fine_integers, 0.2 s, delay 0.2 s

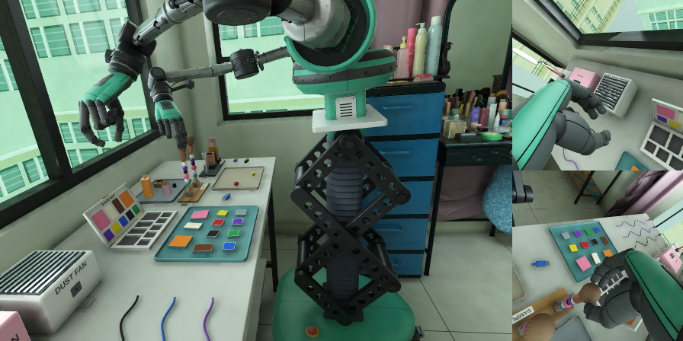R 484 83 195, -1 -1 -100, -60 80 0, 32, tips 15 24 124, 24 70 125, 6 70 125, -10 40 66, -21 39 59. L 501 379 286, 0 0 -100, -50 -87 0, 24, tips 15 -27 125, 24 -67 126, 6 -67 125, -10 -40 66, -21 -39 60. Base. Camera 59 938 414, 20 -92 -34, -98 -18 -8
48418,8266,19465,9854,-29670,125,3166,1495,2362,12431,2354,7038,12505,630,7019,12475,-977,4003,6629,-2105,3948,5949,50065,37852,28628,-30326,8059,-63,2438,1502,-2717,12477,2387,-6656,12555,602,-6654,12497,-997,-4014,6568,-2104,-3901,5951,0,0,0

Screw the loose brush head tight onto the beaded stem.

48444,8267,19428,9824,-29699,194,1094,1593,3723,12146,2265,6359,12424,628,6347,12376,-978,4003,6329,-2105,3948,5749,50058,37798,28664,-30323,8057,-65,2479,1491,-2721,12478,2389,-6650,12557,586,-6749,12495,-1011,-4010,6543,-2071,-3892,5960,8,-15,2
